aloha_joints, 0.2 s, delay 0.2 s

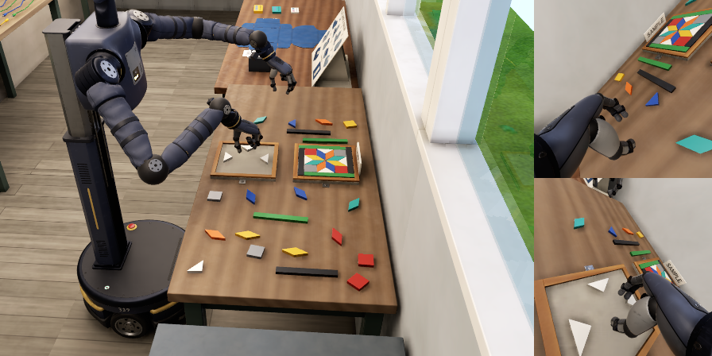R joints 38 32 -49 111 38 -74 20, 510 -73 62, 0 0 -100, 81 59 0, 42, tips 15 18 124, 24 76 125, 6 76 125, -10 41 66, -22 39 60. L joints 60 56 -62 92 62 -57 20, 620 301 112, 1 0 -100, -97 26 -1, 42, tips 15 -18 124, 24 -75 125, 6 -75 125, -10 -40 66, -22 -39 59. Torso joints 733. Base. Camera 689 -1705 1095, -5 81 -58, 100 6 0
[1.044, 0.974, -1.078, 1.604, 1.075, -1.001, 0.348, 0.43, 0.015, -0.018, 0.124, 0.024, -0.075, 0.125, 0.006, -0.075, 0.125, -0.010, -0.040, 0.066, -0.022, -0.039, 0.059, 0.656, 0.556, -0.853, 1.941, 0.670, -1.287, 0.352, 0.44, 0.015, 0.018, 0.124, 0.024, 0.076, 0.125, 0.006, 0.076, 0.125, -0.010, 0.041, 0.066, -0.022, 0.039, 0.060, 0.733, 0.000, 0.000, 0.000]

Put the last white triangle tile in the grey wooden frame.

[1.045, 0.975, -1.078, 1.605, 1.076, -1.002, 0.348, 0.44, 0.015, -0.019, 0.124, 0.024, -0.075, 0.125, 0.006, -0.075, 0.125, -0.010, -0.040, 0.066, -0.021, -0.039, 0.058, 0.581, 0.488, -0.746, 1.941, 0.627, -1.351, 0.271, 0.44, 0.015, 0.018, 0.124, 0.024, 0.075, 0.125, 0.006, 0.076, 0.125, -0.010, 0.041, 0.066, -0.021, 0.039, 0.060, 0.732, 0.000, 0.000, 0.000]
